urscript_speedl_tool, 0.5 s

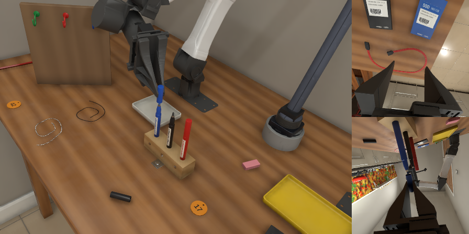R -1 355 530, 44 23 -87, 90 -3 44, 12. L 238 408 110, -5 100 -2, 66 2 -75, 75. Camera 519, 6 62 78, 99 -10 0

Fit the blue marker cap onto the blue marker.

speedl(in_tool([-0.002, -0.003, -0.001, -0.02, -0.14, -0.01]), a=5) # right
rq_move(249) # right
speedl(in_tool([0.000, 0.000, 0.000, 0.00, 0.00, 0.00]), a=5) # left
rq_move(0) # left
